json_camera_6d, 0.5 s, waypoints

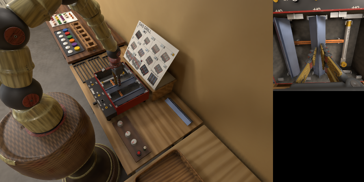R -131 -57 1105, 1 62 78, -54 -66 53, 14. Base. Camera 946, 0 -62 -78
{"arm": {"position": [-0.131, -0.057, 1.105], "rotation": [-0.841, 0.429, -0.330, -0.541, -0.657, 0.525], "gripper": 0.014}, "base": [0.000, 0.000, 0.000]}

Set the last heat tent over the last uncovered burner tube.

{"arm": {"position": [-0.128, -0.072, 1.076], "rotation": [-0.852, 0.414, -0.319, -0.523, -0.665, 0.534], "gripper": 0.014}, "base": [0.000, 0.000, 0.000]}
